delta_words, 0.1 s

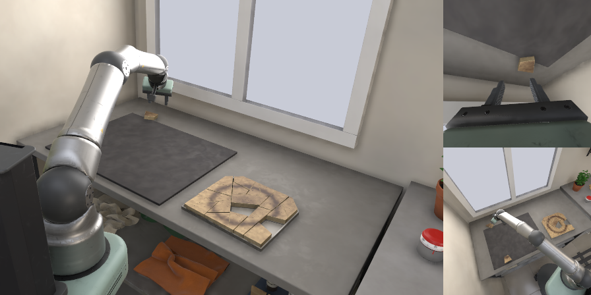R -219 582 1494, -8 82 57, -100 -8 -2, 54. Base. Camera 685, 3 46 89, 100 -6 0

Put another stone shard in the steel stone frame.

R left 24 down 12 away 39 tipaway 3 ccw 1 tipleft 1 B500500500
